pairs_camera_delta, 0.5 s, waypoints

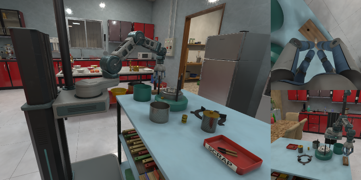R 213 -79 1161, -2 96 29, 91 -10 40, 17, tips 0 -18 157, 17 0 157, 0 18 157, -18 0 157. Base. Camera 374, 2 -96 -29

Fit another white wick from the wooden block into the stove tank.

position x=-1 y=+42 z=+12 rotation rx=+0.0 ry=+0.0 rz=-0.1 thumb thumb_x=+0 thumb_y=+0 thumb_z=+0 index index_x=+0 index_y=+0 index_z=+0 middle middle_x=+0 middle_y=-1 middle_z=+0 ring ring_x=+1 ring_y=+0 ring_z=+0 | base forward=+0 left=+0 turn_left=+0.0
